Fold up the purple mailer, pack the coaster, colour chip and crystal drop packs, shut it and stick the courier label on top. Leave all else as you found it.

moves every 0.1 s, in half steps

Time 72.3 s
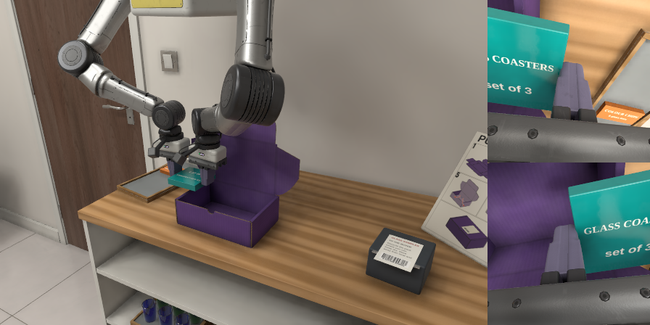C522 R473614487496600502414496551000e501536418 L448614502504600498414504551000e375535534

R596494447 L603494442e587528442
R594498445 L601496440e589522444
R586514448502498502500 L594514445e591522456
R573538460 L581536457
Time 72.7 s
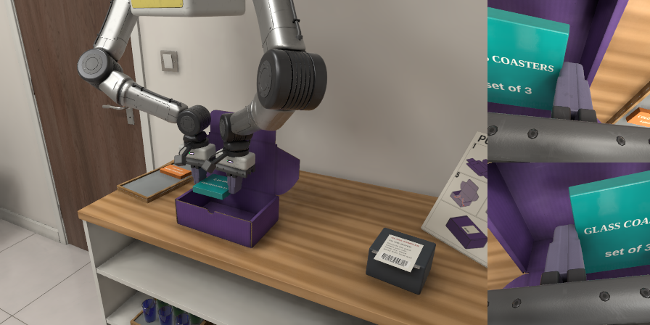C522 R492616476496600502413495550000e518528410 L467616491504600498414504550000e393540523

R543570478 L553570475
R515592494e498532533 L523592491
R497590504 L504590501e555532533
R495574507 L504572501e547530536
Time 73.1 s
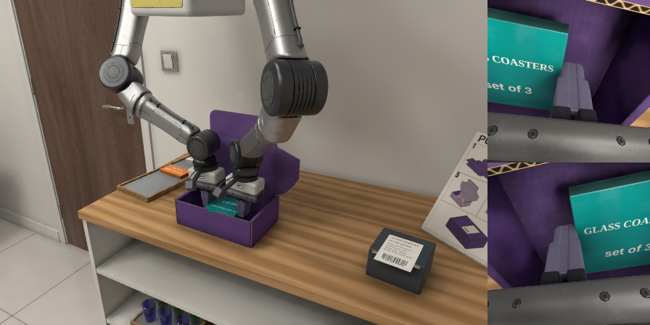C522 R497634474496600503413495550000e520532415 L471634489504600498414504550000e407545524

R498550502 L506550501e538522527
R496532501 L504532497e524514517
R502516498 L498516502e508508513
R506506497 L493506505
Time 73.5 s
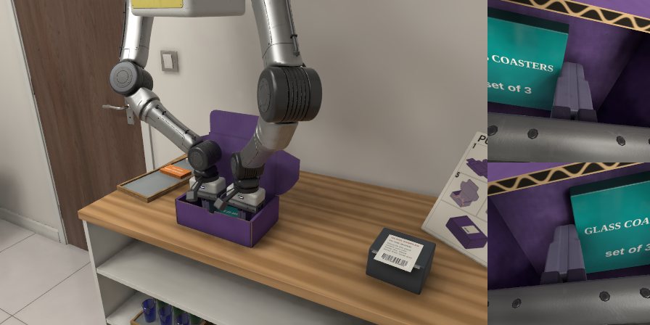C522 R497640474496600503413495550000e518536419 L471640489505600498413505550000e413549529

R505500493
R503500496 L494500501
hold
hold
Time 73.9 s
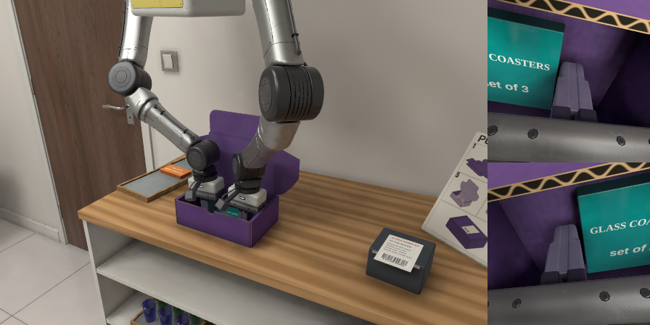C522 R498640474495600503413495550000e519535418 L470640490505600498413505550000e412549529

R500476502 L498464500
R500448500 L498426500500500500540
R498422498 L490390503498500500540
R500410498500502500540 L478378513500504500540e422478504
